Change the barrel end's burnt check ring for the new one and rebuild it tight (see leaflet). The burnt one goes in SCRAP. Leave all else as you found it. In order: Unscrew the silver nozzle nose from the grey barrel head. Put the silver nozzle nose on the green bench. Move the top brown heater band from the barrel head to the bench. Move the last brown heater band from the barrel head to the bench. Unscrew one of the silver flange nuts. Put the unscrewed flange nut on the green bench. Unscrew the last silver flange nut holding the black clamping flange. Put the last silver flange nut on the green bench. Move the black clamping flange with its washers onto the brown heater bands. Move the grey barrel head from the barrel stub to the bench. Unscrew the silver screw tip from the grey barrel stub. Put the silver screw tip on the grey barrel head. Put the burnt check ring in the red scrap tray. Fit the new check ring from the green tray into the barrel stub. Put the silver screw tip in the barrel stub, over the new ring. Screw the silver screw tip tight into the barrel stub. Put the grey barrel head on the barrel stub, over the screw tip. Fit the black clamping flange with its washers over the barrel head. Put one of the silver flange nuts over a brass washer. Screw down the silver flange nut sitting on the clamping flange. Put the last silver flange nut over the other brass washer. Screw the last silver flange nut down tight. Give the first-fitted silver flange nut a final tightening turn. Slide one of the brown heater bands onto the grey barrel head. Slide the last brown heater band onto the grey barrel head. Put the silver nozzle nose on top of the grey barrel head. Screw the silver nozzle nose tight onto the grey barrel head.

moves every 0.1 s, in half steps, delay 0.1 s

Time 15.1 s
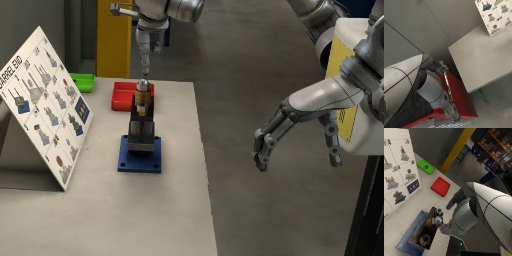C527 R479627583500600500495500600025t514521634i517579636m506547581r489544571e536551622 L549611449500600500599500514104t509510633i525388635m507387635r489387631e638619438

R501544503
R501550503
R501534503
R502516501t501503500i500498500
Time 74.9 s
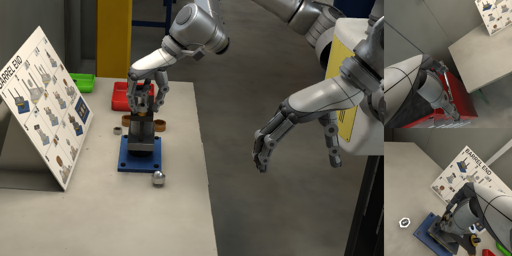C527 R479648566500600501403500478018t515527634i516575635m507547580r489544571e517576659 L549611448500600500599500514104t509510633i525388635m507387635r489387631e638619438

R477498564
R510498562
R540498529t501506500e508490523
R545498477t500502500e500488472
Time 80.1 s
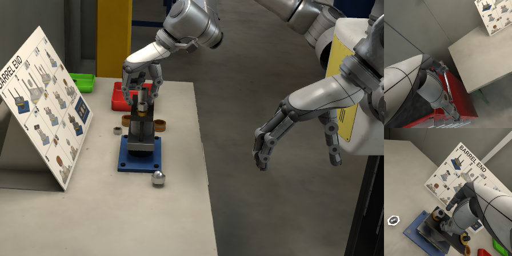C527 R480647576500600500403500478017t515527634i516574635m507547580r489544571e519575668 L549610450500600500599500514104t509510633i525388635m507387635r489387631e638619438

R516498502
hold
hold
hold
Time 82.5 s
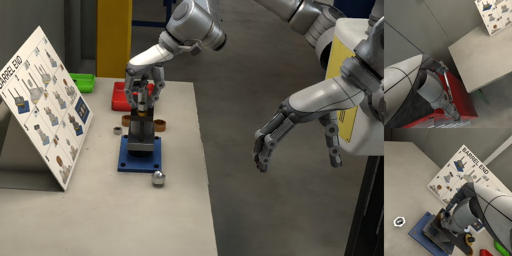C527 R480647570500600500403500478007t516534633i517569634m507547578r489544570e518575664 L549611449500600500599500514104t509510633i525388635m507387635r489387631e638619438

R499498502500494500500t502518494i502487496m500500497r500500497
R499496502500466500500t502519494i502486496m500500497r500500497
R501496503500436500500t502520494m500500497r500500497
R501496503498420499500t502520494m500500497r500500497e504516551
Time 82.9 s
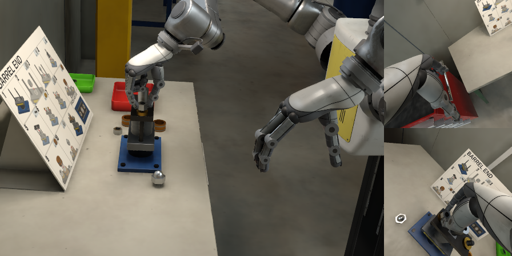C527 R480646571500600501410501456006t516535634i518568634m507547574r489544566e518577669 L549611449500600500599500514104t509510633i525388635m507387635r489387631e638619438

R501496503498416499500t502519493m500500497r500501497
R502496501498416499500t501518494i501485495m500500497r500501497
R500496500497422501500t501518494m500500497r500501497
R500494500497450501500t502517494m500501497
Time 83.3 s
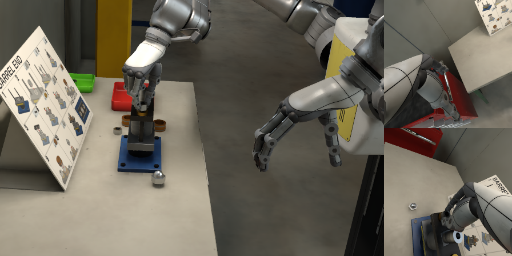C527 R480646571500600501451501413006t516536634i517568634m507547570r489545562e519579676 L549611449500600500599500514104t509510633i525388635m507387635r489387631e638619438

R499492502t502518494r500501498
Rt502518493
Rt502518493r500501499
Rt502518493
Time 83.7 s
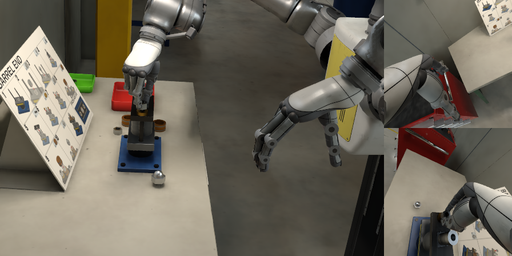C527 R480646571500600500458500409006t516536633i517568634m507548568r489546560e519580676 L549611449500600500599500514104t509510633i525388635m507387635r489387631e638619438

Rt502518494
R502494501t501518494
R502480501t501518494
R506466502t501518494e508480497
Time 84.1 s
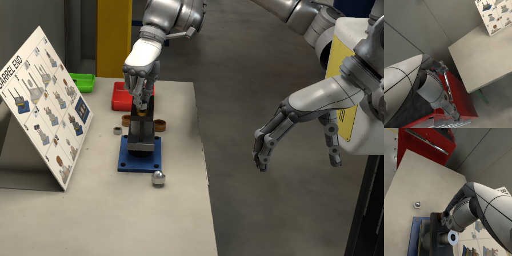C527 R480644570500600500458500409006t516536633i517568634m507548568r489546560e519579676 L549611449500600500599500514104t509510633i525388635m507387635r489387631e638619438

R519466505500506500500t501518494
R538480508500514500500t501518494
R561514513500524500500t501518494
R578550515500532500500t501518494
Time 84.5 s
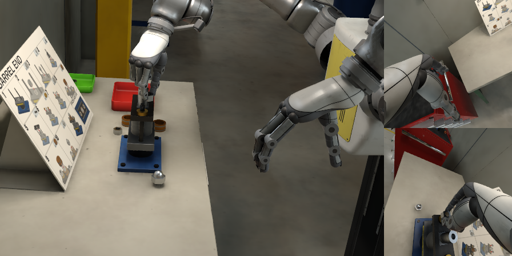C527 R487642572500600501449500414006t516536633i517568634m507548568r489546560e522574679 L549611449500600500599500514104t509510633i525388635m507387635r489387631e638619438

R578578515500536500500t501518494
R567592511498536499500t501518494
R555600508498536499500t501517494
R544604508498536499500t501517494e466582472
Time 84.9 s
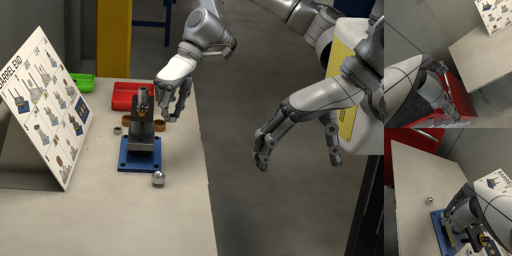C527 R501660574499600500428500431006t516536633i517568634m507548568r489546560e517586679 L549611449500600500599500514104t509510633i525388635m507387635r489387631e638619438

R532602506500534500500t501517494e467580468
R522598504500532500500t500517494e471582463
R514580503500526500500t500517494
R507556503500518500500t500517494i503484495
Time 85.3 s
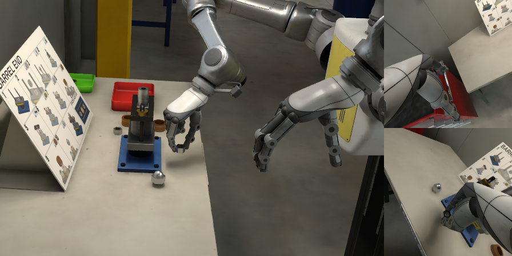C527 R506680575500600500414500449006t516536633i517568634m507548568r489546560e512603672 L549611449500600500599500514104t509510633i525388635m507387635r489387631e638619438

R503528503500510500500t500517494
R501510503t500517494
R502508501t500517494
R502512501t500513496i502488496
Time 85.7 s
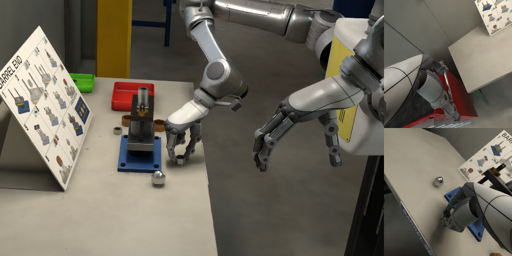C527 R506685575500600500412500453006t516536633i517569634m507548568r489546560e511607671 L549611449500600500599500514104t509510633i525388635m507387635r489387631e638619438

R501508503t500504499i501496499
R501502503t500499500i500501500
hold
hold
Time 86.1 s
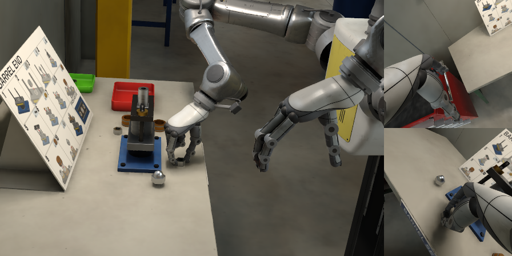C527 R506686575500600500412500453009t516534634i517571635m507548568r489546560e511608671 L549611449500600500599500514104t509510633i525388635m507387635r489387631e638619438

Rt500499500i500501500
Rt500498500i500502500
Ri500502500
hold
Rt499496500i499501500m500499505r500498504
Rm500499506r500499506
R501496503t499496501i499501501m500500506r500500507
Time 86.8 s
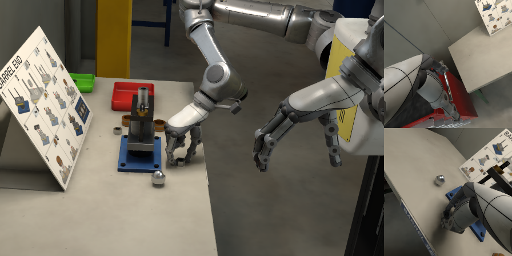C527 R506686575500600500412500453014t515530634i517573635m507547572r489545563e511608671 L549611449500600500599500514104t509510633i525388635m507387635r489387631e638619438

R501480503m499500507r500499506
R501460503t500496500i500503500m499500502r500499505
R501432503500508500500t499494500i500506500m500500502e507444494
R499410502500516500500t499491500i500509500m500500502r500499502e511422489
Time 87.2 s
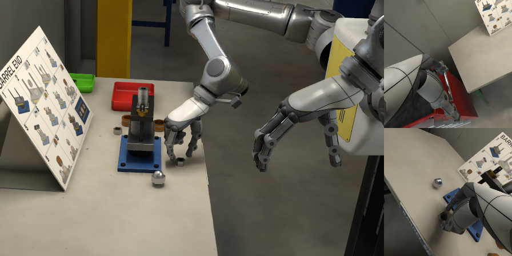C527 R506679575500600500411500455020t514525634i517576635m507547577r489544570e512602671 L549611449500600500599500514104t509510633i525388635m507387635r489387631e638619438

R495394502500520500500t498489500i499511500e516412491
R489388506500522500500t498489500i500511500m500500503e522412498
R479384509502522501500t499491500i500509500
R470386512502522501500
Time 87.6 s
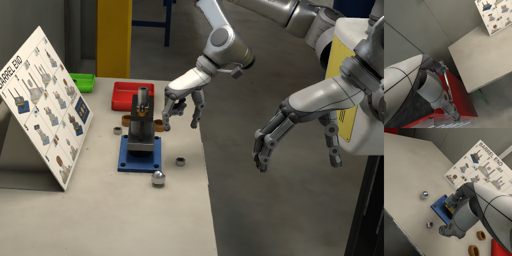C527 R503656576499600500405499469039t512513634i516589635m507547580r489543571e516584671 L549611449500600500599500514104t509510633i525388635m507387635r489387631e638619438

R456394515501524498500
R443404519500524500500
R429424524500522500500e520460504
R422446525502520501500
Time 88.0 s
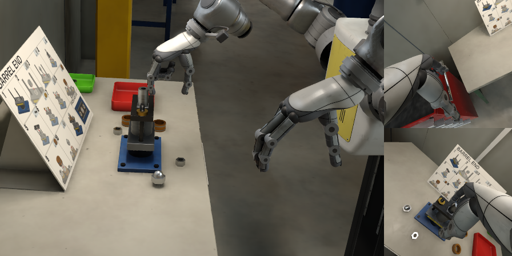C527 R491636579500600500401500485043t512510634i516592635m507547580r489543571e521572673 L549611449500600500599500514104t509510633i525388635m507387635r489387631e638619438

R429474522502516501500
R446496518499512502500
R470506512
hold
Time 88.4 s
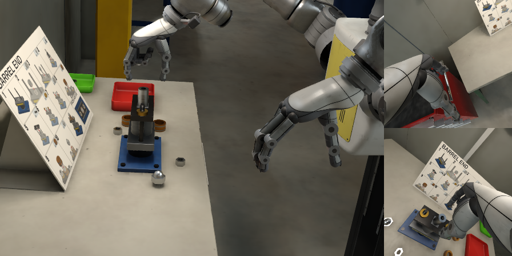C527 R479634582501600500400500494043t512510634i516592635m507547580r489543571e521573673 L549611449500600500599500514104t509510633i525388635m507387635r489387631e638619438

hold
hold
hold
hold
Rt500499500i500501501m500500501
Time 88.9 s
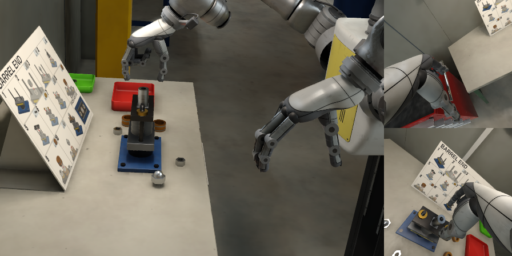C527 R479634583500600500400500494043t512510634i516592635m507547580r489543571e521573673 L549611449500600500599500514104t509510633i525388635m507387635r489387631e638619438

Rt499495500i502506501m499501512
Rt498488501i505513501m498512535
Rt497483499i506516499m499543550
Rt498485498i507514498m501558540
hold
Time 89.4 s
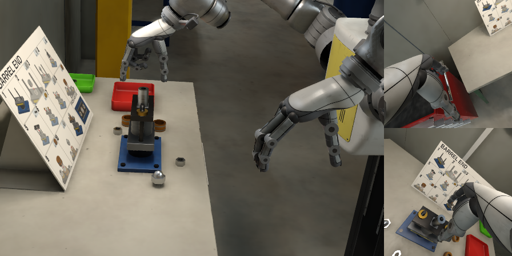C527 R479634582500600500400500494076t510496635i521607636m505571626r489543571e521573673 L549611449500600500599500514104t509510633i525388635m507387635r489387631e638619438

Rm502529503
Ri501501500
Rm500507500
hold
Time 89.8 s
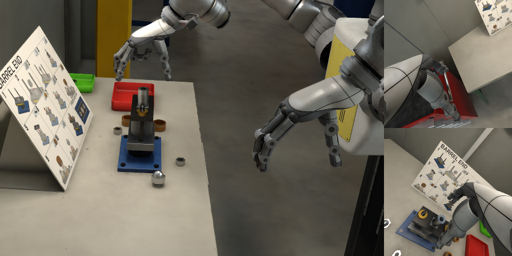C527 R479634582500600500400500494104t509490633i525613635m507611635r489543571e521573673 L549611449500600500599500514104t509510633i525388635m507387635r489387631e638619438

R501506503500502500500t501506501i500494501m500494501
R501520503t501510501i500491501m500490501
R501540503t502512501i500489500m500488500
R501556503t502511500i500490500m500489500
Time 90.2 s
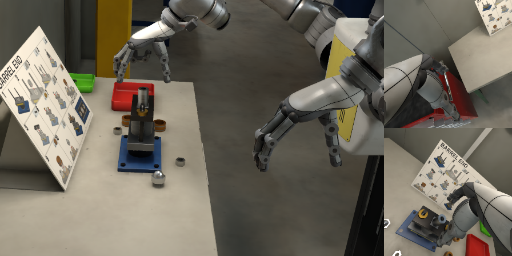C527 R479637582500600500400500495091t510497634i525605636m507605636r489543571e520575673 L549611449500600500599500514104t509510633i525388635m507387635r489387631e638619438

R501566503t502510500i500490500m500489500e484534492
R501568503t500502500i500499500m500499500
R503556503t500511500i500495500m500494499r500501498
R504534501t500502500i500500499m500498500r500501500
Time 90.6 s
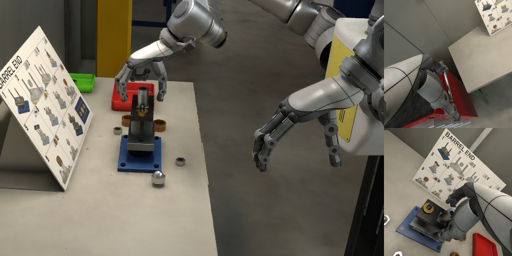C527 R479651583500600500400500495073t511507634i525596636m507596636r489543571e517583672 L549611449500600500599500514104t509510633i525388635m507387635r489387631e638619438

R504518501t500503500i500497500m500495500r500500501
R501508503t500502500i500496500m500495500
R501504503i500495500m500495500
Rm500495500
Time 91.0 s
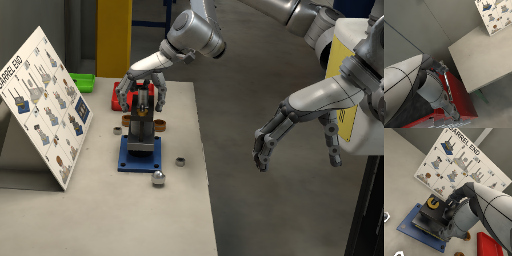C527 R479655582500600500400500495063t512512634i525592636m507590635r489543572e516585672 L549611449500600500599500514104t509510633i525388635m507387635r489387631e638619438

Rt501503500i500496500m500495500
Rt501503500i500495500m500495500
Rt501503500m500495500
Rt500499500i500495500m499500500
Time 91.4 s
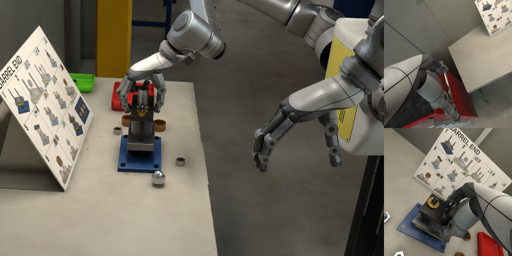C527 R479655582500600500400500495055t513515634i525586635m507585635r489543572e516585672 L549611449500600500599500514104t509510633i525388635m507387635r489387631e638619438

Ri500495500
Rt500501500i501500500m500499500
Rt501513498i500495499m500493498r500500498
Rt502524496i499490498m500488497r500500497
Rt502530494i499485498m500485496r500500497
Rt502528494r500500497
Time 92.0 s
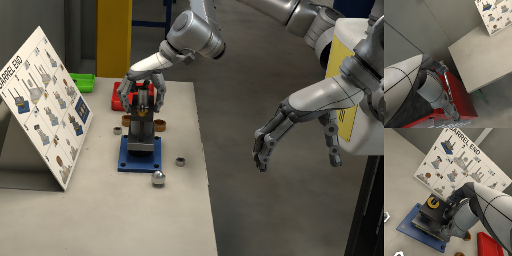C527 R479655582500600500400500495051t513517634i526584635m506584635r489543570e516585672 L549611449500600500599500514104t509510633i525388635m507387635r489387631e638619438

Rt502529494i499485498m500484496r500500497
Rt502529493r500500497
Rt502529493r500500497
Rt502529493r500501497
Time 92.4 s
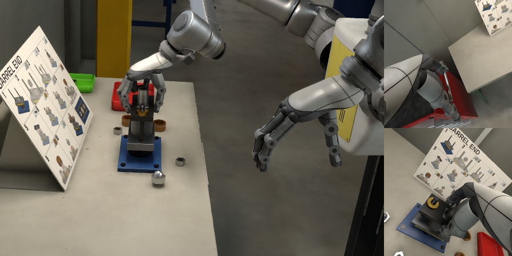C527 R479655583500600500400500495050t513517634i526583635m507583635r489543566e516585672 L549611449500600500599500514104t509510633i525388635m507387635r489387631e638619438

Rt502529494r500501497
Rt502529494r500501497
Rt502529494
Rt502529493r500501498
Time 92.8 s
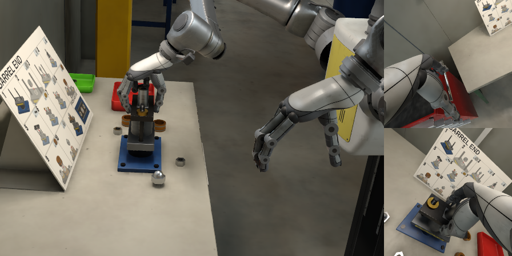C527 R479655583500600500400500495050t513517634i526583635m507583635r489545562e516585672 L549611449500600500599500514104t509510633i525388635m507387635r489387631e638619438

Rt502529493
Rt502529493r500502499
Rt502529494
Rt502529494
Rt502529494
Rt502529494
R502494501t502529494
R504480501t502529493
R504460501t502529493
